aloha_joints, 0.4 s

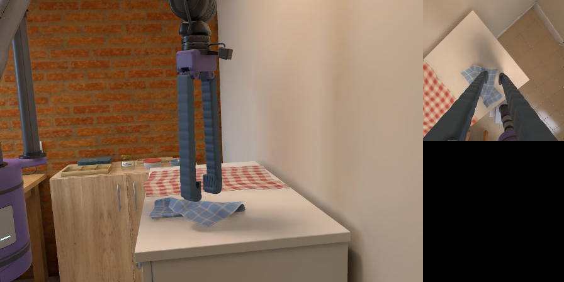R joints -19 35 93 0 52 22, 723 240 1037, 0 0 -100, -5 -100 0, 46. Torso joints 220. Camera 1233 -376 1254, -61 78 -14, 79 61 -4
[-0.332, 0.615, 1.616, 0.005, 0.911, 0.376, 0.24, 0.220]

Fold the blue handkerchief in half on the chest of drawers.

[-0.325, 0.640, 1.594, 0.000, 0.901, 0.461, 0.24, 0.220]
